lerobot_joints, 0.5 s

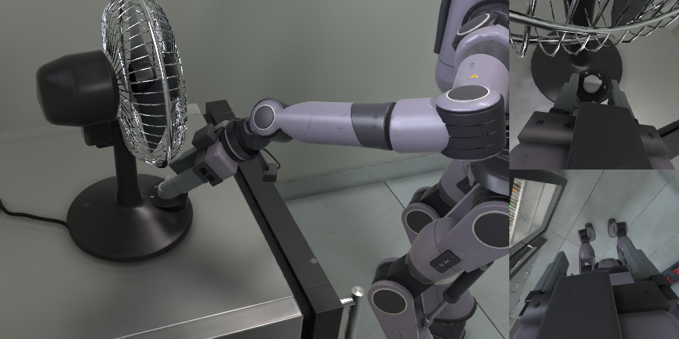R joints 119 4 -87 89 -61 95 -92, 340 35 233, 0 0 -100, 0 -100 0, 94. L joints 47 101 -65 105 -124 29 -130, 451 594 73, 73 24 -64, 32 -95 1, 50. Torso joints 363. Camera -23 1339 789, 32 -72 -62, -90 -44 4
{"right_j1.pos": 118.9, "right_j2.pos": 3.8, "right_j3.pos": -86.9, "right_j4.pos": 89.5, "right_j5.pos": -61.1, "right_j6.pos": 94.7, "right_j7.pos": -92.3, "right_grip.pos": 100, "left_j1.pos": 47.2, "left_j2.pos": 101.4, "left_j3.pos": -64.8, "left_j4.pos": 104.8, "left_j5.pos": -124.2, "left_j6.pos": 29.5, "left_j7.pos": -130.4, "left_grip.pos": 53, "t1.pos": 362.9}

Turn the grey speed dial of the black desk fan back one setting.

{"right_j1.pos": 118.9, "right_j2.pos": 3.8, "right_j3.pos": -86.9, "right_j4.pos": 89.5, "right_j5.pos": -61.1, "right_j6.pos": 94.8, "right_j7.pos": -92.3, "right_grip.pos": 100, "left_j1.pos": 46.7, "left_j2.pos": 98.0, "left_j3.pos": -64.6, "left_j4.pos": 101.1, "left_j5.pos": -125.1, "left_j6.pos": 29.2, "left_j7.pos": -131.1, "left_grip.pos": 53, "t1.pos": 362.9}
